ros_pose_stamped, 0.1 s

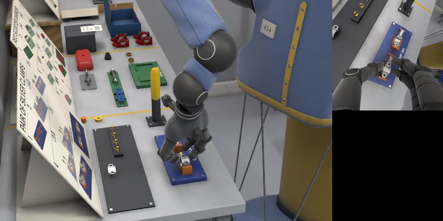R 587 89 54, -20 -37 -91, -98 6 19, 21, tips 0 -22 177, 15 20 178, -15 21 178. Base. Camera 1287 977 813, -52 -70 -49, -80 60 -2
pose: {position: {x: 0.5870, y: 0.0885, z: 0.0542}, orientation: {x: 0.682, y: -0.700, z: 0.061, w: 0.206}}
gripper: {position: 0.0208}
thumb: {thumb_x: 0.0000, thumb_y: -0.0224, thumb_z: 0.1767}
index: {index_x: 0.0152, index_y: 0.0204, index_z: 0.1781}
middle: {middle_x: -0.0152, middle_y: 0.0213, middle_z: 0.1778}
base: {forward: 0.0000, left: 0.0000, turn_left: 0.000}

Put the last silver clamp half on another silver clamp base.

pose: {position: {x: 0.5922, y: 0.0851, z: 0.0700}, orientation: {x: 0.682, y: -0.700, z: 0.061, w: 0.205}}
gripper: {position: 0.0219}
thumb: {thumb_x: 0.0000, thumb_y: -0.0234, thumb_z: 0.1767}
index: {index_x: 0.0152, index_y: 0.0213, index_z: 0.1781}
middle: {middle_x: -0.0152, middle_y: 0.0210, middle_z: 0.1777}
